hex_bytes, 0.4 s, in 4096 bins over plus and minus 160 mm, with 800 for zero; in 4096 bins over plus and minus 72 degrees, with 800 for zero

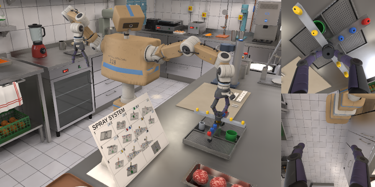R -409 485 1631, 0 100 0, 83 0 -56, 126, tips 0 -74 146, 0 74 147. L 433 617 1169, 0 100 0, -92 1 -39, 27, tips 0 22 146, 0 -22 146. Base. Camera 774, 0 40 92, 100 -1 0

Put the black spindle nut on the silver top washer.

8008008008008008000008008008008008008007FC7FC7FF7FF804D06E67800800800800800800800800800
